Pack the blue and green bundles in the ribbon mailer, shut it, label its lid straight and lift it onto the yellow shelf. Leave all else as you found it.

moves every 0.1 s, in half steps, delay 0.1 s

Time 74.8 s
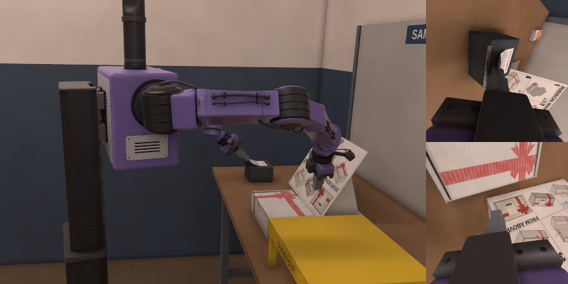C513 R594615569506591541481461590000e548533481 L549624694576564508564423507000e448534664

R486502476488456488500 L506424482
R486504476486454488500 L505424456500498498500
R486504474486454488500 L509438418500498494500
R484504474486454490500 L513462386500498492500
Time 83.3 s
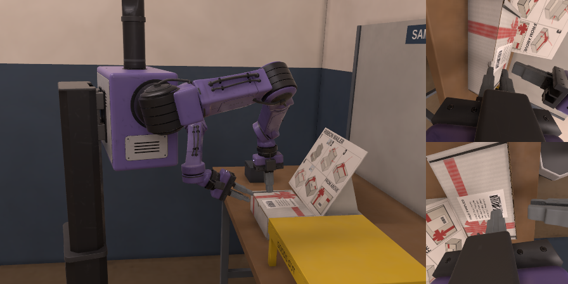C513 R555620574511599501401511488000e543521502 L539622573590542510542409505015e484557639

L500462500
hold
hold
hold
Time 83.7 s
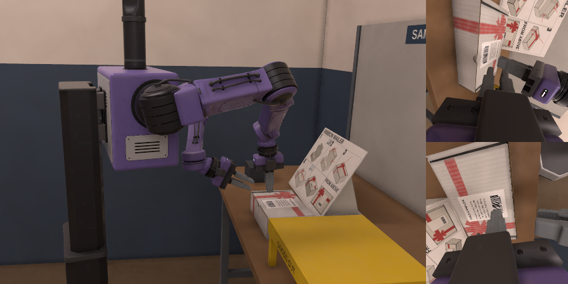C513 R555620574511599501401511488000e543521502 L539614573590542511542409505015e484552641

B500500499
L500500500 B502500491
B505500475
B509500456
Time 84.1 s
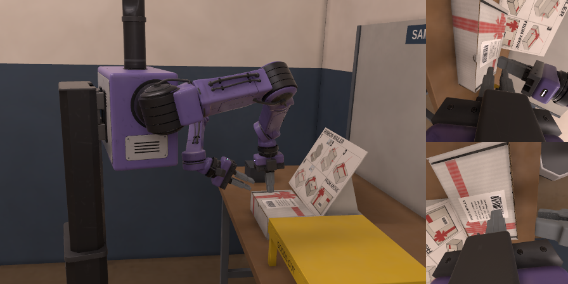C513 R556620573511599501401511490000e543521502 L540614571590542510542409504015e485552641

R504502496 L504502496 B512499440
B514499431
L502500496500502500500 B514499428
R500498498 L500498498 B513499431
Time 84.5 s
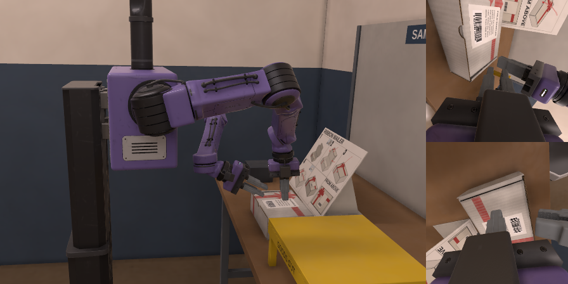C513 R567620554511599499401511506000e542521488 L551614555590542494542409497015e505552634

B512499438
B510499452
R498500502 B506500470
L500500502
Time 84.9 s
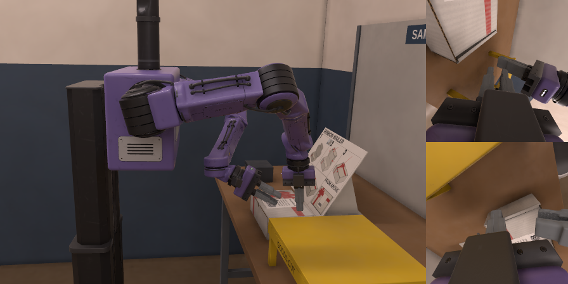C513 R573620534510599498403510522000e538521471 L557614538588542479541409490015e527552622

R496500506 L498500506500498500500
hold
hold
R502500498
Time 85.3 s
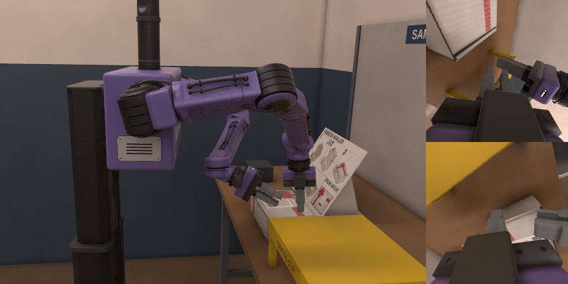C513 R573620533510599497403511523000e537521470 L557614537588542479541409490015e529552620

hold
hold
hold
R496504504500492502500 L510500524502498508500
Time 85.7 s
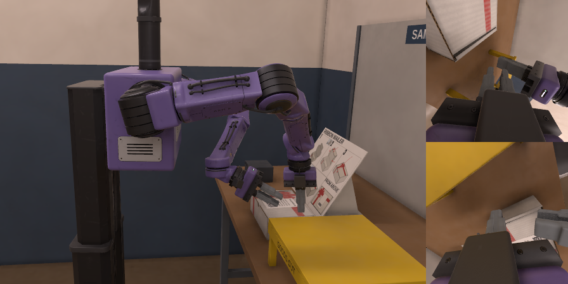C513 R573620533510599498403511523000e537521470 L558614537588542479541409490015e529552620

R496512508500484504532 L523502548506496516500
R494522512500474508500 L535502584508492528500
R492528518500466510540 L539500608510488536509
R488532520500462512532 L536498626510486540500e435450607
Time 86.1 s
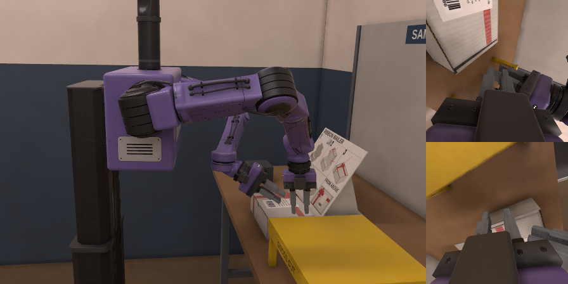C513 R572623535507600499401507510040e537524471 L562614549582555485553416488015e525546631

R488532522500462512500 L530494632511484542520e425452603
R490526516502468510500 L520494634508484540500
R494518512502476506500 L516494636506482538511
R496510504 L508500638504482536500
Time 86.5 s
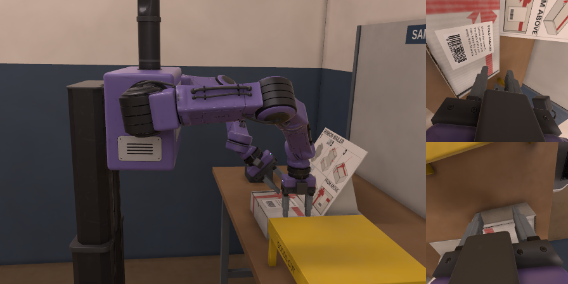C513 R571627538501600500400501492060e538528474 L567613569570571494570430489046e515540645

R498504502500494500500 L502506638504482536511
L494516636500480536500
L490528634498480536503
L486546624496478536500
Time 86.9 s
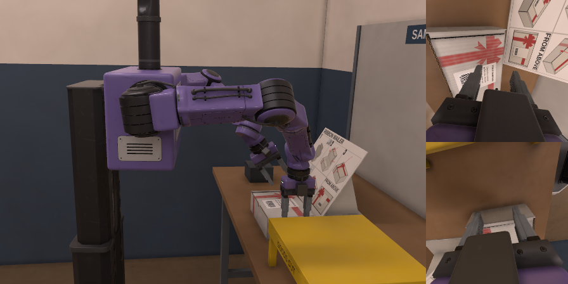C513 R570628538500600500401500488060e538529474 L567615595552586503586448498060e496535658

L483560612494478532500
L485564586494482526500e468516512
L487556560494486518500
L492536532496492512500
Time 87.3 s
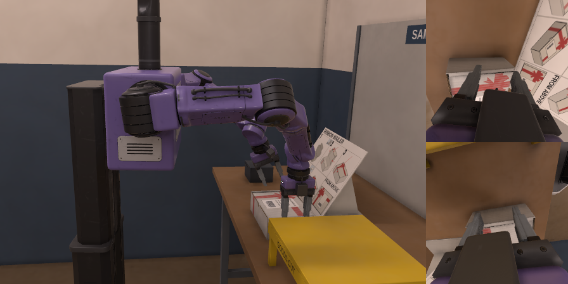C513 R570628538501600500401501488060e538529474 L565624611537593504592462509060e491536661

hold
hold
hold
R502522500 L500522500
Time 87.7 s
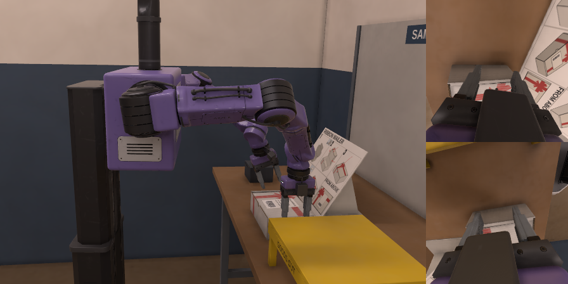C513 R570628538501600500401501488060e538529474 L564628613534594504593466512060e490537661

R502546500 L500546498
R500572500500500502500 L500574498
R502578502 L502580494
R500564510 L502566488
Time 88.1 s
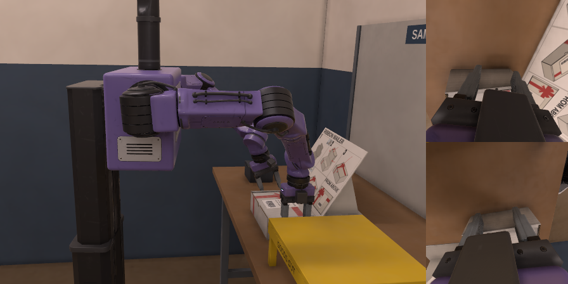C513 R571636538500600500401500488060e538534476 L564636613534594504593466512060e493539660

R498542518 L502540480
R496518524 L502518476
R494508526 L502506474
L502502482
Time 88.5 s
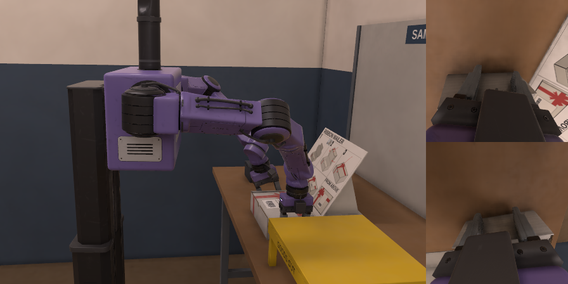C513 R571643541500600500401500488060e537541480 L565643610534594504593466512060e499541657

R496502516 L502502484
hold
hold
R496476514 L502476484
R496450514 L502448484
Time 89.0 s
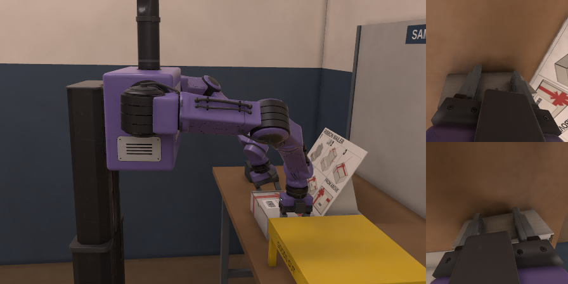C513 R571643541500600500401500488060e537542481 L565643610534594504593466512060e499542656

R498416514 L504416484
R494398514 L500398482
R494388510 L500390478
R496388502 L502388472
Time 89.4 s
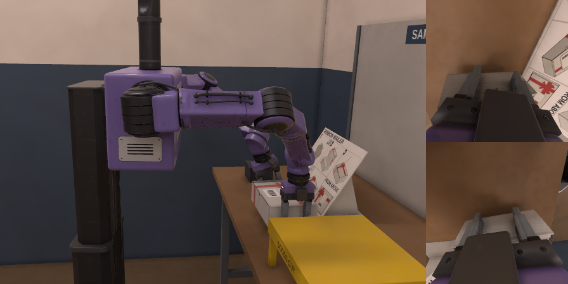C513 R571629541500600500401500488060e538531476 L565628610534594505593466512060e494536659

R500392490 L506392460e492476504
R502396478 L509396448
R504406460 L511406430
R505416446e485440448 L513416416
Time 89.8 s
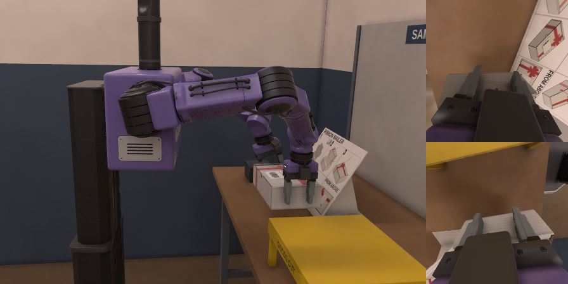C513 R572613537500600500401500488060e537522471 L566613606534594504593466512060e492533660

R509434432 L515432400
R511448422 L517448392
R511466414 L519464384
R511478410 L519476382500502498500
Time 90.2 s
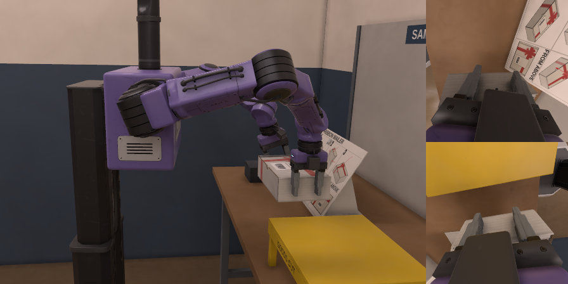C513 R574603523501600500401501488060e534513459 L568603592533594505593467512060e501528655

R513488408 L519486380
R513492408 L519492380e583492421
R513494408 L519494378e579502417
R513496408 L519494380e573502413
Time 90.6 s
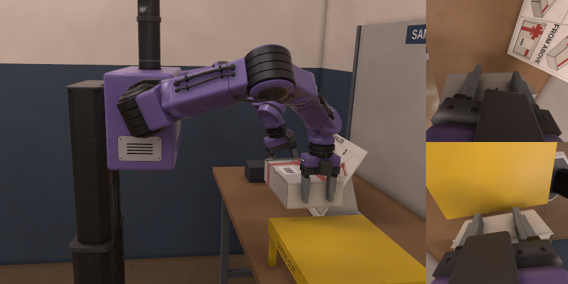C513 R577601505501600500401501488060e530511446 L571601573533594505594467512060e514525644

R513496408 L519494378
R513496408 L519494380
R511496408 L519494378
R513496408 L521494378
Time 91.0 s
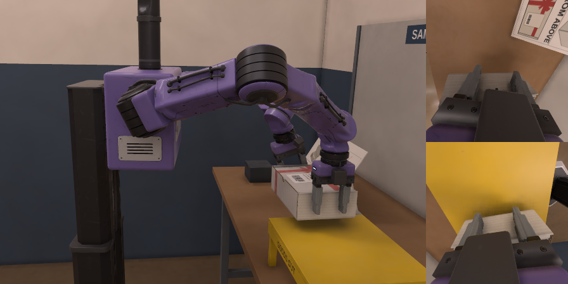C513 R580601486501600500401501488060e525511435 L574601555533594505594467512060e526526630

R513496408 L521494380
R513496408 L519494380
R513496410 L519494380
R513496408 L519494380
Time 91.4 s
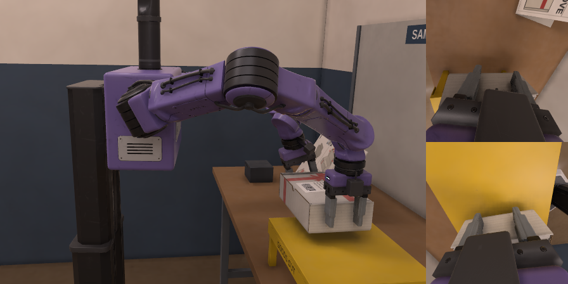C513 R584601468501600500401501488060e519513427 L577602537533594505594467511060e533527614

R513496408 L519494380
R513496408 L519492380
R513498410 L519494380
R513500414 L517498384
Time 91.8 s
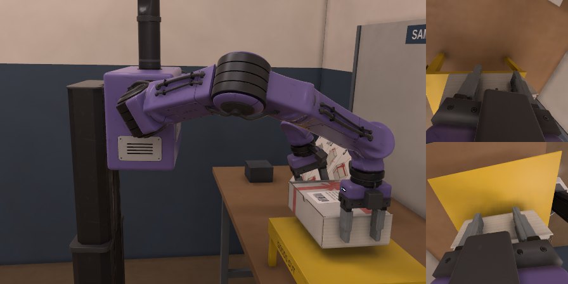C513 R587601448501600500401501488060e514515419 L581602517533594505594467511060e536529591

R507518438 L511516410
R502536468 L507532438
R498544498 L504540468
R496538512 L502536484
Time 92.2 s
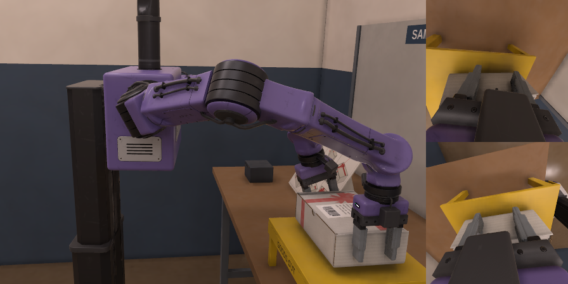C513 R588606437501600500401501488060e513517418 L582606506532595505594467511060e535532581

R496520518
L498508488
L498506488
hold
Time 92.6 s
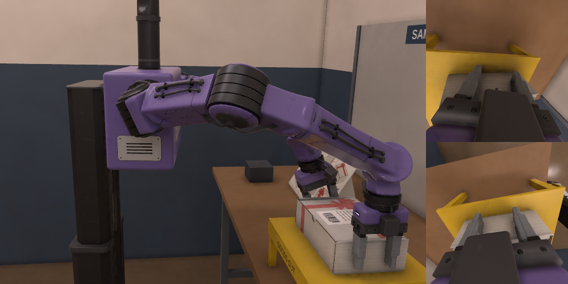C513 R589609437501600500401501488060e514519418 L583608506533594504594467511060e535535579

hold
R500506498 L496504508
R502500478 L494498526e506498532
R504472466 L494470540
R504434460 L497434542
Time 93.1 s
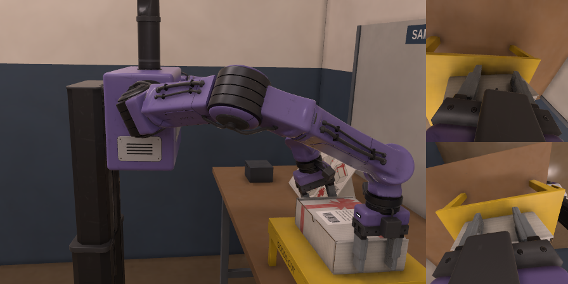C513 R589609435500600500401500488060e514520418 L582609508534594503593466511060e535535581

R496402472 L488402532
R484390478500500500507 L478390520502500500507
R468394480 L464392512
R454406481500500500503 L452406509502500500503
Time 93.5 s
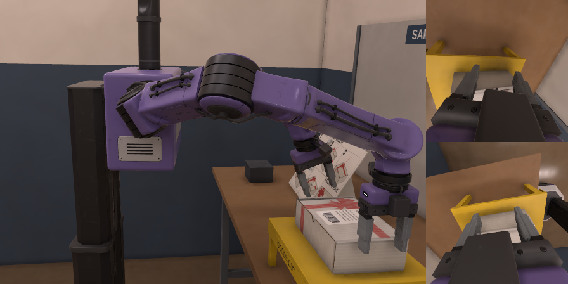C513 R588593430500600500401500488067e510515416 L580593513534594504593465511067e536527589

R452428483 L450426505
R458450489 L456448505
R474472494 L472470502500500502500
hold
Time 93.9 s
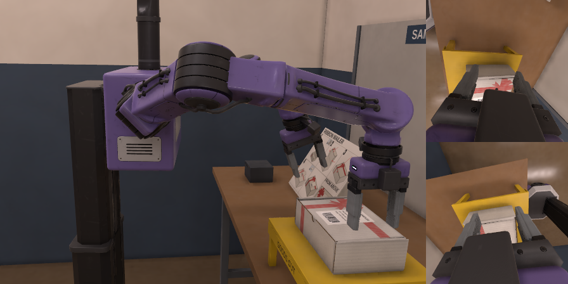C513 R580581427501600500401501488070e500511411 L572581514535594504593465511070e534518592

hold
L502500502
hold
hold
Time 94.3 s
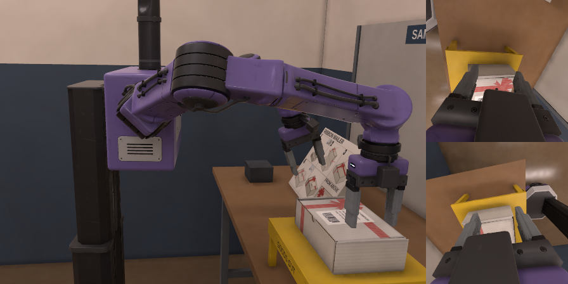C513 R580581427500600500401500488070e499510410 L572580514534594504593466511070e534517593

hold
hold
R500498502 L498500500
hold
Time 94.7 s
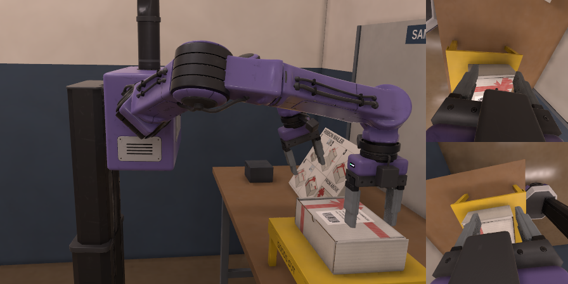C513 R580580427500600500401500488070e499510410 L571580514534594504593466511070e534517593

L498498500
hold
hold
hold
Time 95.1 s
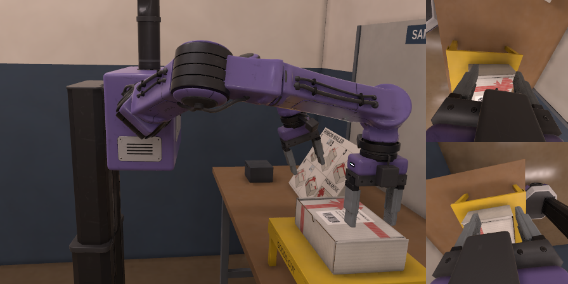C513 R579580427500600500401500488070e499510410 L571580514534594504593466511070e534517593

hold
hold
hold
hold
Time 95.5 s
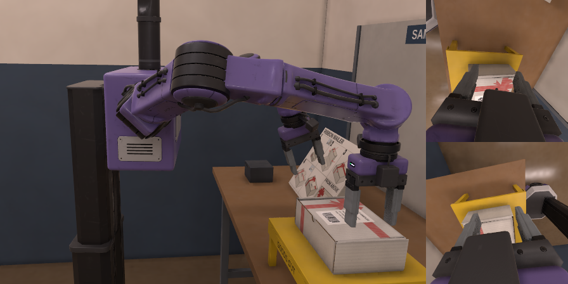C513 R580580427500600500401500488070e499510410 L571580514534594504593466511070e534517593

hold
hold
hold
hold
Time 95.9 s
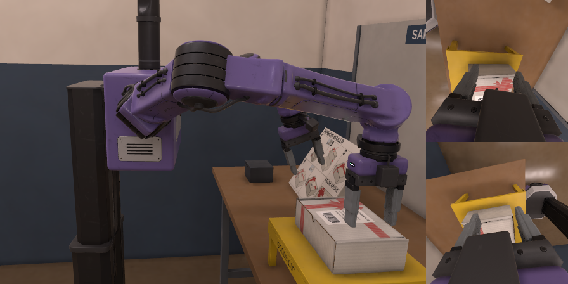C513 R579580427500600500401500488070e499510410 L571580514534594504593466511070e534517593

done
